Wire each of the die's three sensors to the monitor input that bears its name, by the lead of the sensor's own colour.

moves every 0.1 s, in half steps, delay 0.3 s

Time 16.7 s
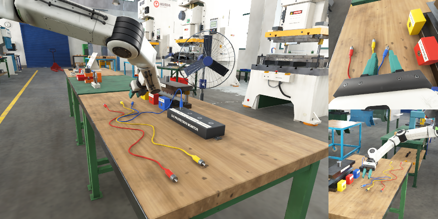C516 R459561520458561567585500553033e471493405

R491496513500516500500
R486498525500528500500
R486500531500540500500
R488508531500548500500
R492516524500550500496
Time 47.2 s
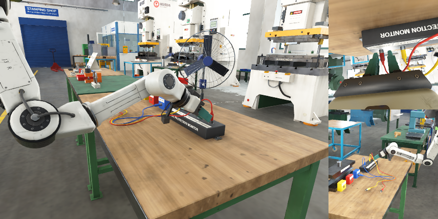C516 R535558424569559541446504584026e424544358

R423496573460438469500e513472457
R429496575460438467500
R433496574462436465500
R435498572464436466503
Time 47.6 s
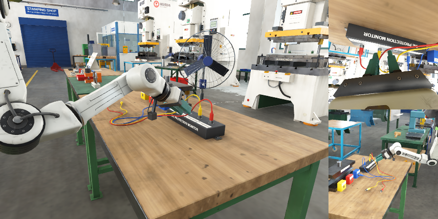C516 R518556436562559551423536553026e421542350

R439498568466438464500
R439496568468438462500
R441498568469438460500
R441496566471438458504
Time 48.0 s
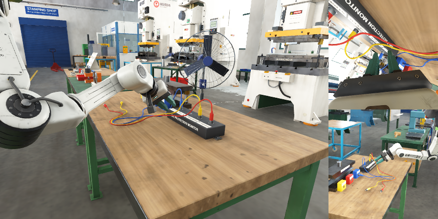C516 R504555452552559561424565503026e430532344

R442496564473438458500
R444496562475438458500
R444496564477438456500
R442496564481438455500
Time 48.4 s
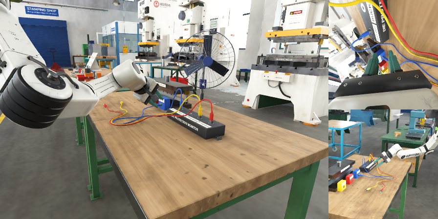C516 R492555466541560569456579458030e443520344

R442496564483438455500
R444496562483438453503
R442496564485438453500
R440496564487438451500
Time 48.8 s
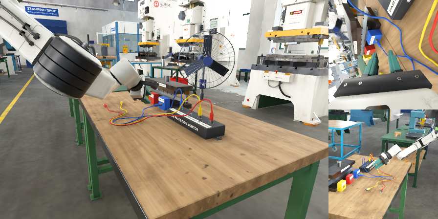C516 R480554479527560575507577437030e457507351

R439496566489438451500
R437498566493438451500
R435496570495438452500
R433498572497440452500
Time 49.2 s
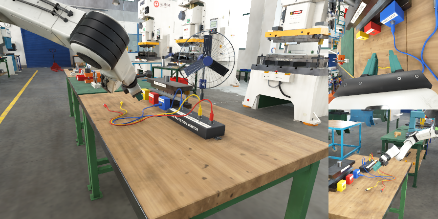C516 R467553493514560579560558445033e468494366

R433500576499440450500
R433504574499440452500
R435508574501444456500
R443516566502456464500
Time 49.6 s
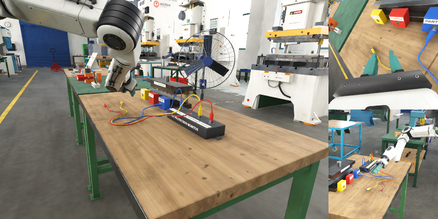C516 R453553508500560580594528480033e474486386

R458524553504472476500
R474524536503484488500
R487520521
R495514512
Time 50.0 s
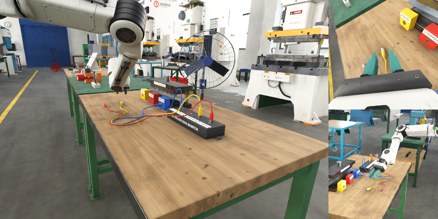C516 R441557522490560579599502512033e473484405

R498508506
hold
R500500500
hold
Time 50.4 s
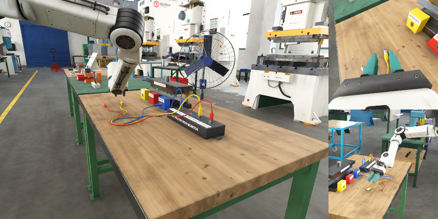C516 R439560526488560579599500515033e472487409

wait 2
R500508506
R501520514500502500497
R501534520
R503544522500504500500
R501542520
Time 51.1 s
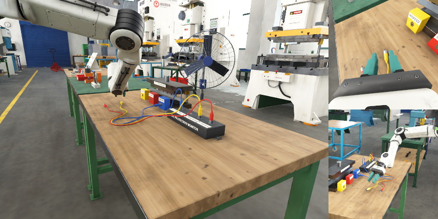C516 R439561527488560579599500514033e471489410

R501534512500502500497
R502520506
R500512502
hold
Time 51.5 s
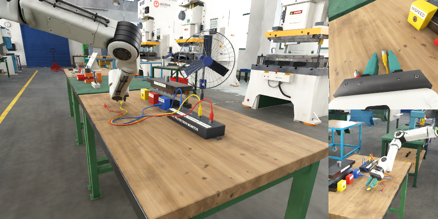C516 R440570531490560579599500513027e468497413

hold
R500498500500500500473
hold
hold
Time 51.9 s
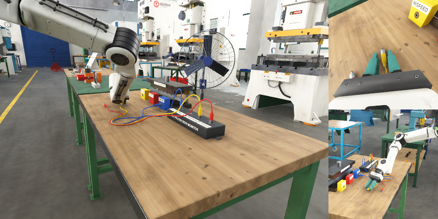C516 R440572531490560579599500512027e468499413

hold
hold
hold
R500488500
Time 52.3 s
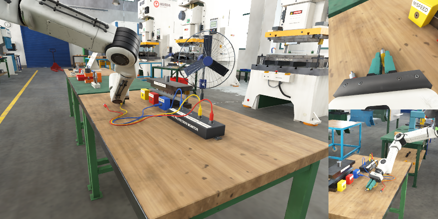C516 R440572532490560579599500512013e468499413

R500474500500502500500
R504458502500516500500e510466507
R507452509500532500500e505468518
R509456523500546498500e495476538
R512466537500554500500e484492559
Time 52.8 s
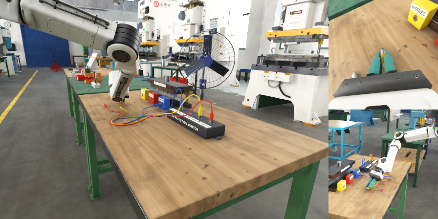C516 R440567532493560580600500508013e469495414

R513484545500558500500e471512572
R515500547500558500500e458528581
R513508549500558498500e446536585
R513510547498558498500
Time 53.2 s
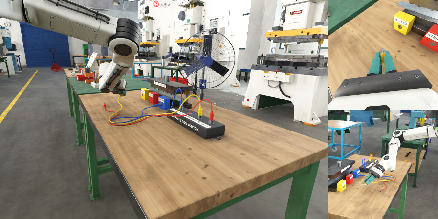C516 R443560538522560577596501472013e466493425

R513512547498560500500
R517512545500558500500
R524512538500552498500
R532514530500544498500
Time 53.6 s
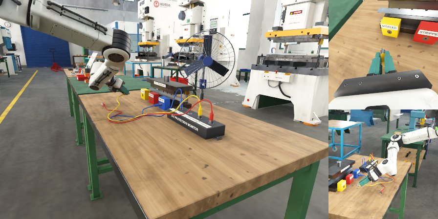C516 R446562549552561560576500435013e454499443

R535516522500532500500
R531514518502518500500
R525510514502508500500
R517508509
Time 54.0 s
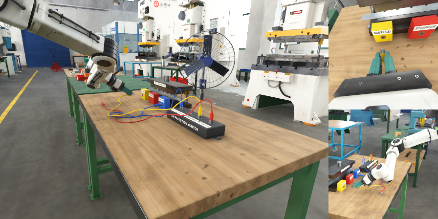C516 R452566555568561541552500414013e440504455

R510506505
R504502502
hold
hold
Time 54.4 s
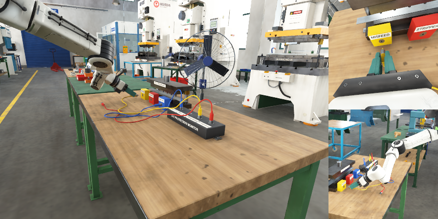C516 R455567558570560539549500413013e437505457

hold
hold
hold
R508500505
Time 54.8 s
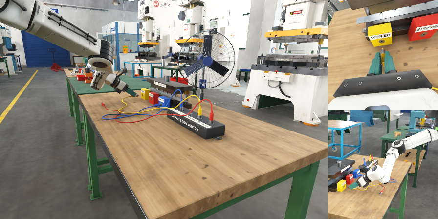C516 R456568558570560539549500413013e437505457

R516500507
R517498509
R515498509500502500500
R513498509
R514500507
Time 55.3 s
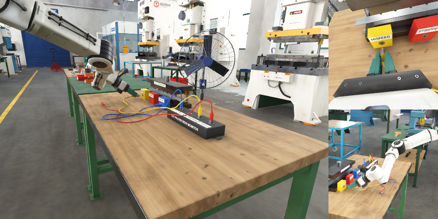C516 R458568559570560539549500413013e436505458

R516500507
R516500507
R516500507
R516498507
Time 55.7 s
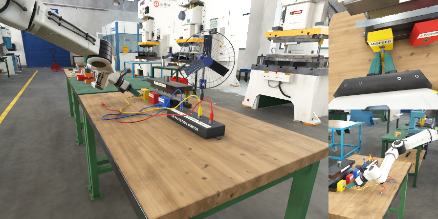C516 R461568561570560538548500412013e435504459

R515500509
R515500509
hold
hold
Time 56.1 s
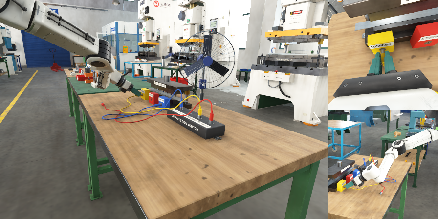C516 R463568562570561538548500412013e434504460

R508498503
R506498502
R502498500
R498498498
hold
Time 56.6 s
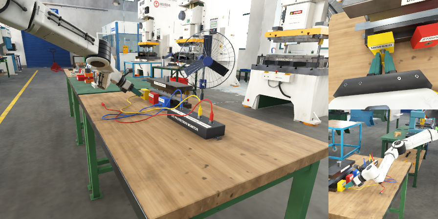C516 R463568562570561538548500412013e434504460

hold
R500498498500500498513
hold
hold
hold
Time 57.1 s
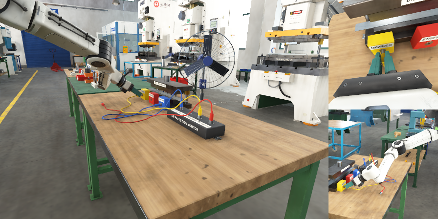C516 R463568562570561538548500412013e434504460

hold
hold
R498498500
R492490495
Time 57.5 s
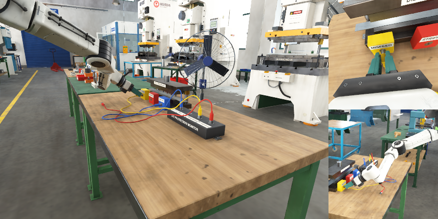C516 R463567562570560539548500412025e434504460

R487478491500498500500e520484493
R475462482500490500500
R464452472500480500500
R455460459500464500500
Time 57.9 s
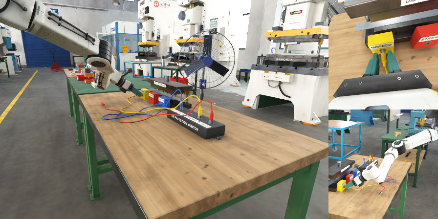C516 R462566561570560539548500412026e436503459

R449472453498450500503
R447484446498442500500
R447490446500442502504e570474412
R451492447500442502500
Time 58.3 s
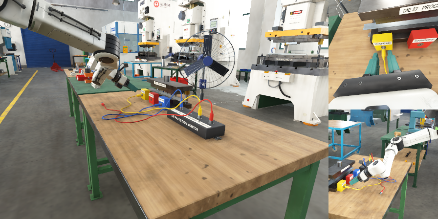C516 R454558554561560551564500423026e451498447

R451492449498442500500
R451494449498440500500
R451494447500440502504
R450494445500440502500
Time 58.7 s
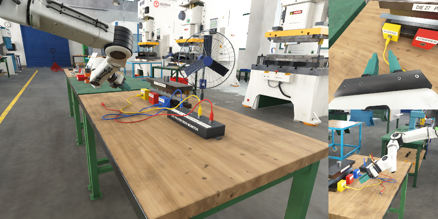C516 R443556543535560571590500456030e464493430

R448492442500440500500
R448492438498440500500
R446496436498442500500
R448502438500448502500
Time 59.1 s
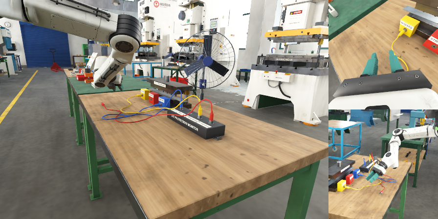C516 R433554532503561579600500497034e471486416

R451508447500456502500
R462520463500470500500
R471530482500482500500
R482530497
